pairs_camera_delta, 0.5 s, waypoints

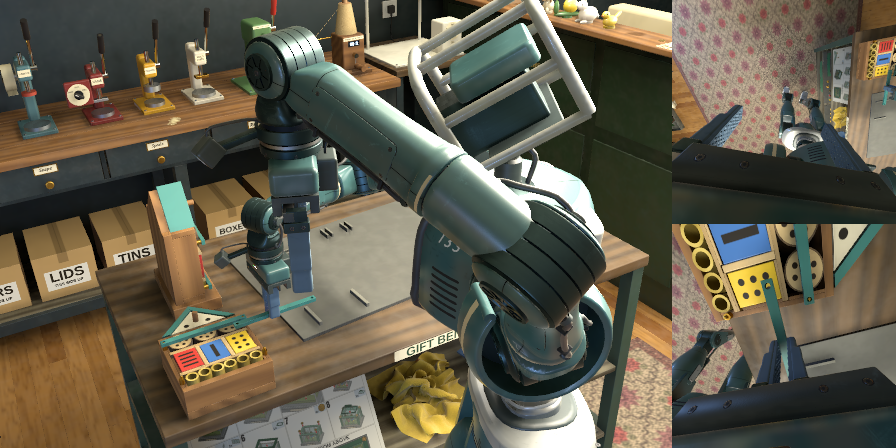R -127 169 1434, 5 88 47, -47 -40 79, 11. L -39 30 789, 5 88 47, -7 -47 88, 110. Base. Camera 935, -5 -88 -48

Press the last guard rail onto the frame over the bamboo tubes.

R: position x=-71 y=+52 z=-85 rotation rx=+0.2 ry=+0.6 rz=+0.3 grip=-11 | L: position x=+0 y=+0 z=+0 rotation rx=+0.1 ry=+0.0 rz=+0.0
